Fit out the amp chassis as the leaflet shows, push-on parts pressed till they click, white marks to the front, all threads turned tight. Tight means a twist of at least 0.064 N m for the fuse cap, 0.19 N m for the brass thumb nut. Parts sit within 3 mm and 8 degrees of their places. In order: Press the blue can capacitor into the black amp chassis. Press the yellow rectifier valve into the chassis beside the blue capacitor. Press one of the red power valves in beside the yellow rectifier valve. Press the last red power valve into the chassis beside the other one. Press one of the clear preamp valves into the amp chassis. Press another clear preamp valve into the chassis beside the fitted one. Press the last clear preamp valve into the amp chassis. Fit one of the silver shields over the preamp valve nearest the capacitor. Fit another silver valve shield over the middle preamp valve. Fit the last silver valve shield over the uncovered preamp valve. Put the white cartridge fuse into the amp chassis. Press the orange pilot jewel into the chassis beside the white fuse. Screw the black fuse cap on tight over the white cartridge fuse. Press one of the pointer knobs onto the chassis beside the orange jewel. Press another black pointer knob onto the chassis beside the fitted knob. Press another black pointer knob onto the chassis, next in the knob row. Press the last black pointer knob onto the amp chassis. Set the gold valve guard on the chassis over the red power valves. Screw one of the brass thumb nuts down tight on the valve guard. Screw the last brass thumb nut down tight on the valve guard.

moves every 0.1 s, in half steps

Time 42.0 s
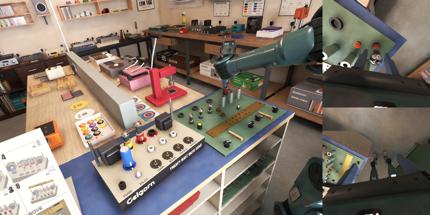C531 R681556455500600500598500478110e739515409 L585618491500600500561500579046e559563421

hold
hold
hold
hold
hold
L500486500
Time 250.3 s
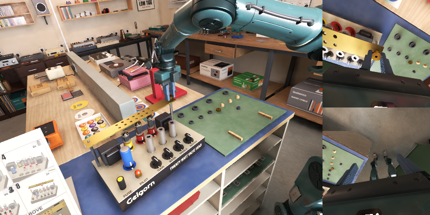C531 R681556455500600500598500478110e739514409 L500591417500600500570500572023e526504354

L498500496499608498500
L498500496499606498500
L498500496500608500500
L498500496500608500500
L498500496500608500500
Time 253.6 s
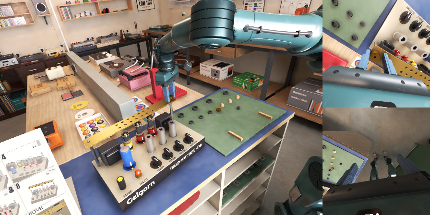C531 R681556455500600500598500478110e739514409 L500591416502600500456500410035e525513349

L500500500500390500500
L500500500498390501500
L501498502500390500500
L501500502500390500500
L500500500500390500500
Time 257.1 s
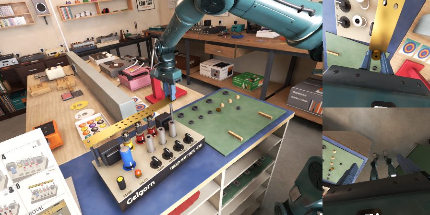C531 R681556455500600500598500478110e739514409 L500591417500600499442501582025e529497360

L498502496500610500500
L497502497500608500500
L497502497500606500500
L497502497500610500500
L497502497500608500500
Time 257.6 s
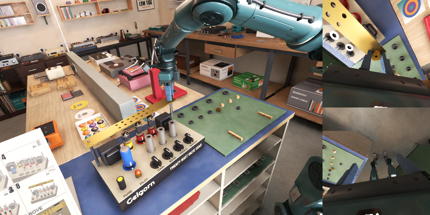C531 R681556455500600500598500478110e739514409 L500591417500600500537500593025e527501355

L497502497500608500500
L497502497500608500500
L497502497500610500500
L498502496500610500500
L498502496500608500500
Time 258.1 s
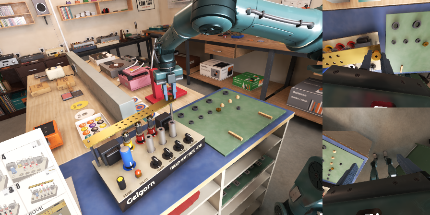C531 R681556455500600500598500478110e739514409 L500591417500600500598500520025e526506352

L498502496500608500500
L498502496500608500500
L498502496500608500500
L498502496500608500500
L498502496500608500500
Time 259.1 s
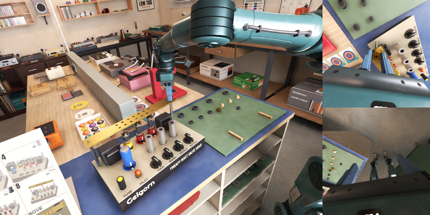C531 R681556455500600500598500478110e739514409 L500591417502600500480500402025e525512350

L500502494500610500500
L500502494500606500500
L500502494500588500500
L500502494500568500500
L500502494500538500500
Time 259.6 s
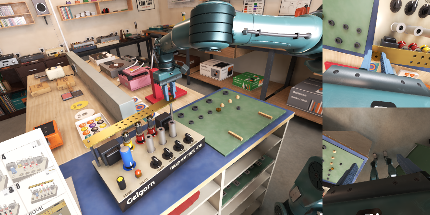C531 R681556455500600500598500478110e739514409 L500591417501600500416501445025e524514349

hold
hold
hold
L499500498500500500500
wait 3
L500500500500500500500
hold
hold
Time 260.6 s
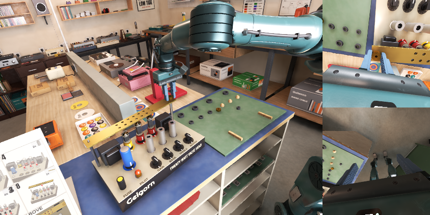C531 R681556455500600500598500479110e739514409 L500591417501600500415501448025e524514349

hold
L498502496497482499511
L500504494497462499500
L500502496500436500500
L501500497500412500500
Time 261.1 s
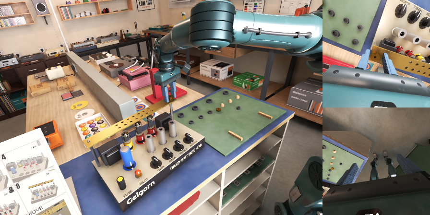C531 R681556455500600500598500479110e739514409 L500592416501600499437500422036e524513349

L500500500500400500500
L499500503500398500500
L500500500500400500500
L500500500499398498500
L500500500499398498500
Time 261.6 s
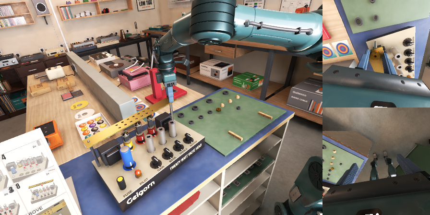C531 R681556455500600500598500478110e739514409 L500592416502600500525499403036e525511350

L501500502500398500500
L500500500498398501500
L500500500500400500500
L498500501500398500500
L500500500500396500500e502494504
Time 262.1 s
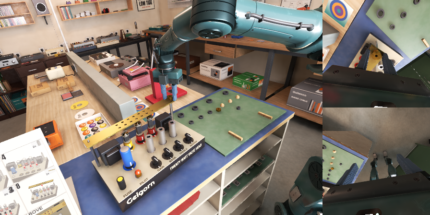C531 R681556455500600500598500478110e739514409 L500592416501600500593499462036e526507351

L501500502499398498500
L501500502499400498500
L500500500500398500500
L500500500500400500500
L500500500500414500500
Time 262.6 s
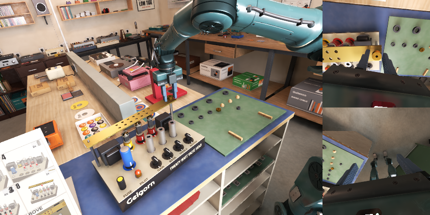C531 R681556455500600500598500478110e739514409 L500592416501600501587499549036e526505353

L500500500500438500478
L500500500500488500500
L500500500500536500500
L497500499500572500500
L497500499500592500500
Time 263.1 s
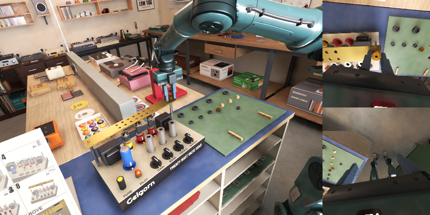C531 R681556455500600500598500478110e739514409 L500592417501600501594499533025e526505353

L499500498500600500500
L499500498500602500500
L499500498500602500500
L498500496500602500500
L498500496500602500500
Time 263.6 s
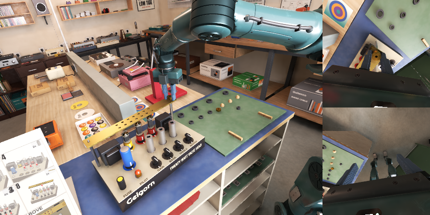C531 R681556455500600500598500478110e739514409 L500592417502600500583499445025e525509351

L498500496500596500500
L500500496500570500500
L500500496500544500500
L500500496500530500500
L500500496500528500500
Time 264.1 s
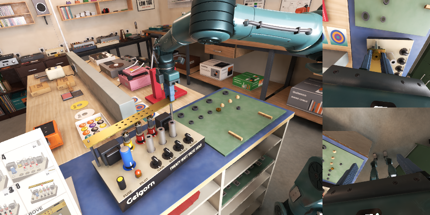C531 R681556455500600500598500478110e739514409 L500592417502600500545499411025e525510351

L500500496500528500500
L500500496500528500500
L500500496500536500500
L500500496500544500500
L500500496500536500500
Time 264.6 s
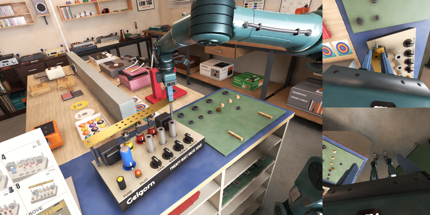C531 R681556455500600500598500478110e739514409 L500592417502600499515499401025e525511350

L500500496500524500500
L499500498500492500500
hold
hold
hold
hold
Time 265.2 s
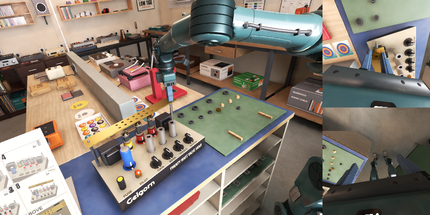C531 R681556455500600500598500479110e739514409 L500592417502600500516499401024e525511350

L501500497500520500500
L502500499500536500500
L502500499500528500500
L501500497500512500500
hold
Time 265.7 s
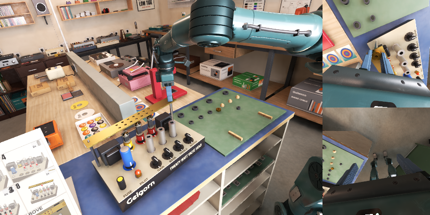C531 R681556455500600500598500479110e739514409 L500592417502600500499500400024e525512350

hold
L501500497500502500510
L501498497500502500509
hold
L501498502
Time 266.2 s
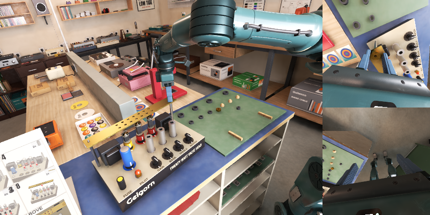C531 R681556455500600500598500479110e739514409 L500591417502600500498500400033e525512350

hold
hold
hold
L500482500
L500462500
L502452499
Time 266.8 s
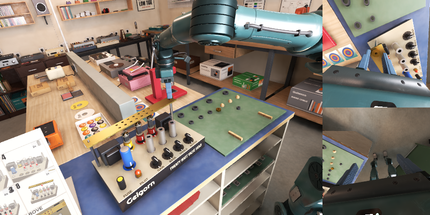C531 R681556455500600500598500478110e739514409 L500586417502600500498500400033e525511349

L502456499
L500474500
L498490501
hold
L500500500
B499501500
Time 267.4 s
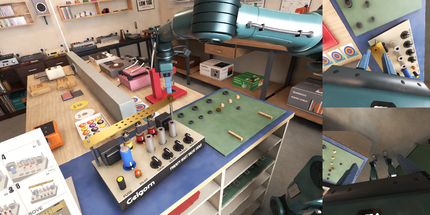C531 R681556455500600500598500478110e739514409 L500581417502600500498500400033e526510348

B495505500
B487512500
B478520500
B471527500
B467530499
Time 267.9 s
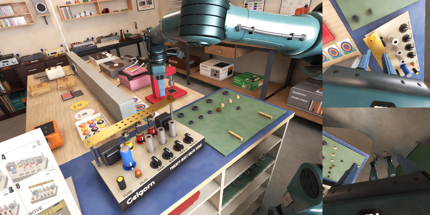C531 R672556449500600500598500478110e730514402 L491581411501600500498500400033e517510342

B467531499
B471527500
B477522500
B486513500
hold
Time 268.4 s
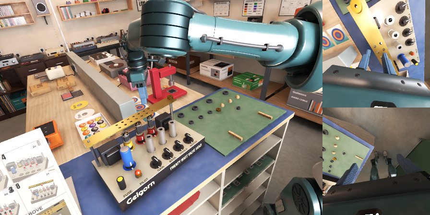C531 R656556437500600501598500478110e714514391 L475582400502600500498500400033e501510331

hold
L510480509500496500505 B500500500
L516466517500490500500
L538474534500478500500
L564490555500466500500
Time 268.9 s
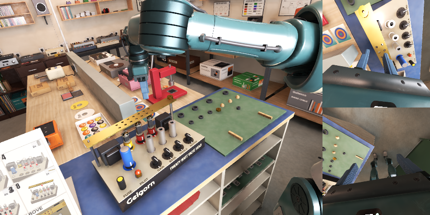C531 R656556437500600500598500478110e714514391 L479577403502600500506500400038e501509332

L584508565500454500500
L586522561500446500500
L586532555500440500500
L586534551500436500500
L587536548500434500500
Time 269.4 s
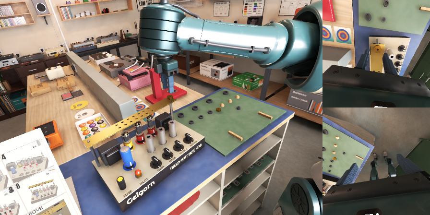C531 R656556437500600500598500478110e714514391 L499581417501600500547500412038e499512345

L584536545500434500500
L581538542502432499500
L579540538502432499500
L578540537500432500500
L578542537500432500500
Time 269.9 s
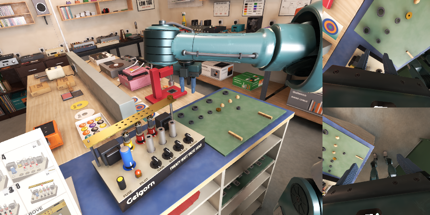C531 R656556438500600500598500478110e714514391 L523592429500600500592500460038e498523359

L581544538500432500500
L583546537500434500500
L585550536500434500500
L585552536502436499500
L582556535502440499500e539562562
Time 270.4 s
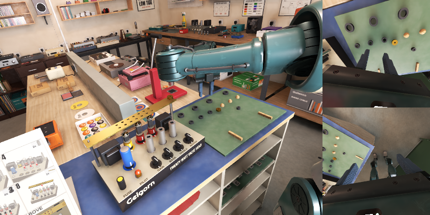C531 R656556438500600500598500478110e714514391 L545605439500600500598500519038e504541376

L579562534499444498500e542556558
L571568531499452498500
L559572527502462499500
L537564517502476499500
L516546508
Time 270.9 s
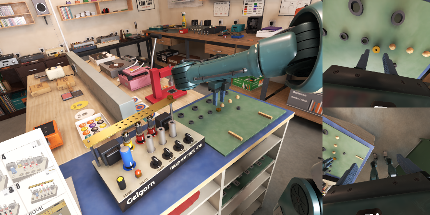C531 R656556438500600500598500478110e714514391 L562622446500600500584500554038e515555388

L503524503500498500500
hold
hold
hold
hold
L498514496
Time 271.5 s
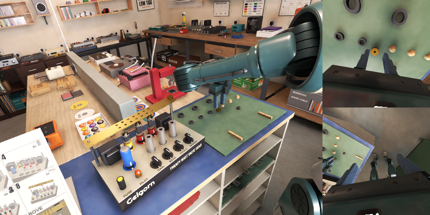C531 R656556438500600500598500478110e714514391 L563625447500600500583500555038e516557389

L495528493502500499500
L496534495
L497528499
L502518499
hold
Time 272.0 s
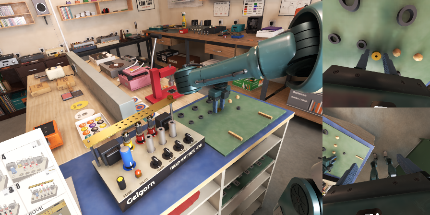C531 R656556438500600500598500478110e714514391 L562632446501600500583499555038e516559388

hold
L500500500500500500475
hold
hold
hold
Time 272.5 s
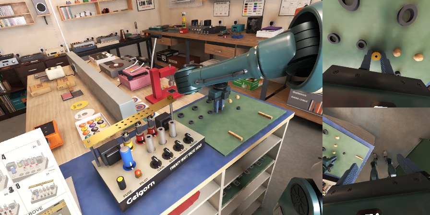C531 R656556438500600500598500478110e714514391 L562632445501600500583499555025e516559388

hold
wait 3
L500478500
L496454495500498500500
L481430480500486500500
L465418463500474500500
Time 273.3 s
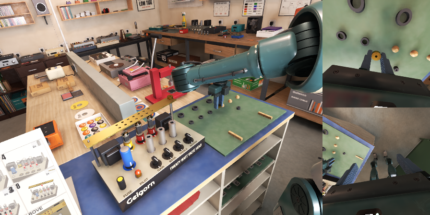C531 R656556438500600500598500478110e714514391 L561624444501600500581499558025e513555386

L448420448500464500500
L435434438500458500500
L426444433498452501500
L424450432497448499500
L422456433499444498500
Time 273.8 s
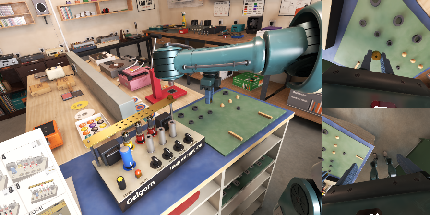C531 R656556438500600500598500478110e714514391 L544606428500600500552500585025e500534368

L419460432500440500500
L417462431500438500500
L416464433500436500500e506410415
L414468434500432500500
L413470437500432500500
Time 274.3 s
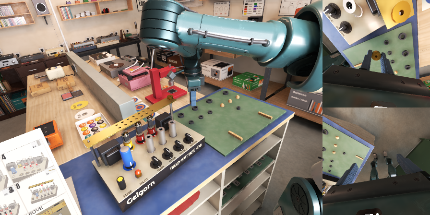C531 R656556438500600500598500478110e714514391 L522597411500600501496499600025e500508346

L411470438500432500500
L412472439500432500500
L412474439500430500500
L412474439500430500500
L410474440500430500500
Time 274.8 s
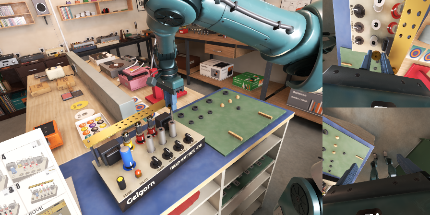C531 R656556438500600500598500478110e714514391 L498589394500600501437499578025e506496329

L409474443500432500500
L404474443500432500500
L404476443500434500500
L405478444498438501500
L404478447498440501500
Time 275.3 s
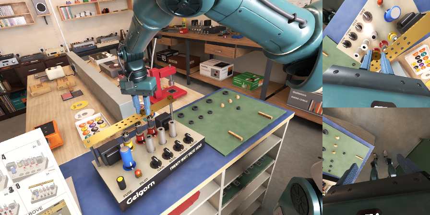C531 R656556438500600500598500478110e714514391 L473583379500600500404500527025e510493323

L402478448500442500500
L401480450500446500500
L401482450500450500500
L399484451501454502500
L399490456501460502500
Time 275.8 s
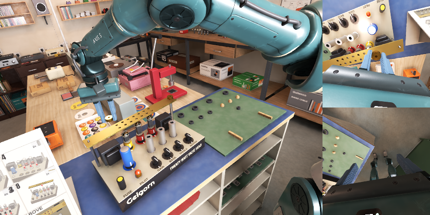C531 R656556438500600500598500478110e714514391 L447578366500600500402500479025e506498326

L405498460498468501500
L427510472498482501500
L455520482
L479516491
hold
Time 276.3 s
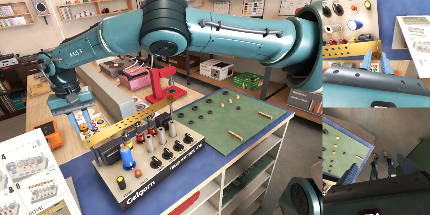C531 R656556438500600500598500478110e714514391 L431580360500600499406500465025e500509334

hold
hold
hold
L497510499500498500500
L497522497
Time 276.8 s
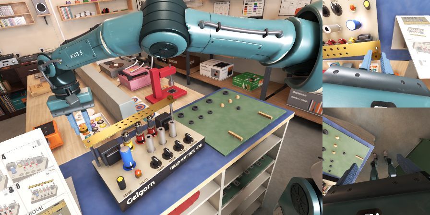C531 R656556438500600500598500478110e714514391 L430581359499600499407499464025e500510334

L497532499
L499534498
L500526500
L500516500
L502510499
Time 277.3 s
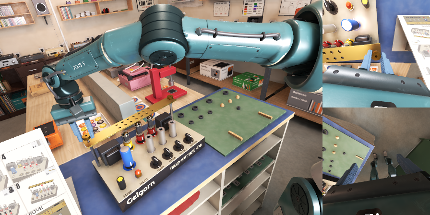C531 R656556438500600500598500478110e714514391 L430588359499600499407499464025e499513335

L500506500
L500506500
L500508500
L500508500
L500506500
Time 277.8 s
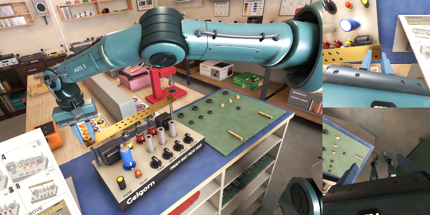C531 R656556438500600500598500478110e714514391 L430590359500600499407499464025e499514335

hold
hold
hold
L500504500499524498500
L499504498497552499500
L499504498498580501500
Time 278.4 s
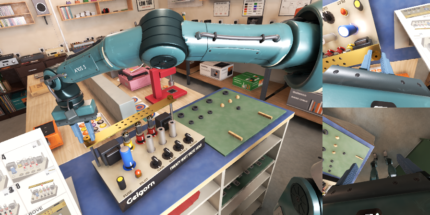C531 R656556438500600500598500478110e714514391 L430590359500600499401500488025e499515335

L499504498498600501500
L499504498498610501500
L499504498498612501500
L501504497498612501500
L501504497498612501500
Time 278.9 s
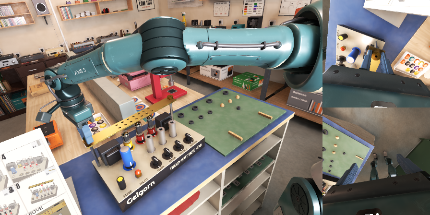C531 R656556438500600500598500478110e714514391 L430590360498600499435500576025e499517332

L501504497497612499500
L501504497497612499500e499506498
L501504497497612499500
L501504497497612499500
L500504496497612499500
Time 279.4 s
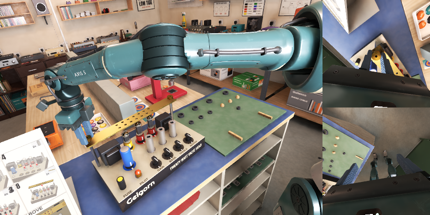C531 R656556438500600500598500478110e714514391 L430590360498600500530501595025e499520330

L500504496497614499500
L500504496498612501500
L500504496498612501500
L500504496498612501500
L500504496496612500500e499504503
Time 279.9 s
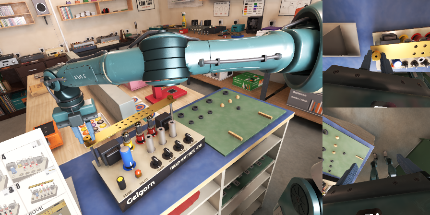C531 R656556438500600500598500478110e714514391 L430590360499600501597501526025e499523329

L500504496496612502500
L500504496498612501500
L500504496498614501500
L500504496497614499500
L502504499497614499500
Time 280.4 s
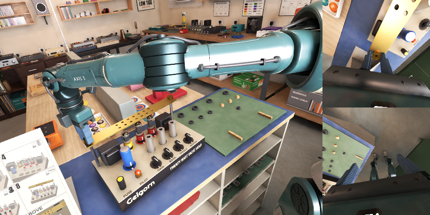C531 R656556438500600500598500478110e714514391 L430590360499600501574501432023e499524329

L504504498498612501500
L503504497498612501500
L505504496497610499500
L505504496497594499500e500502500
L505504496497568499500
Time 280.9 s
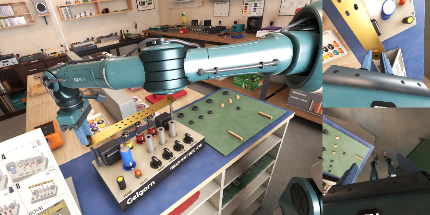C531 R656556438500600500598500478110e714514391 L430590360499600500491500400023e499526329

L505504496499538498500
L504504494499516498500
hold
hold
L504500494
L504496494
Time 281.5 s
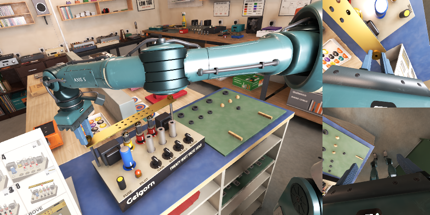C531 R656556438500600500598500478110e714514391 L430590360499600501480500402023e499526329

L504492494
L504488494
L504486494
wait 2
L504496494
L504502494
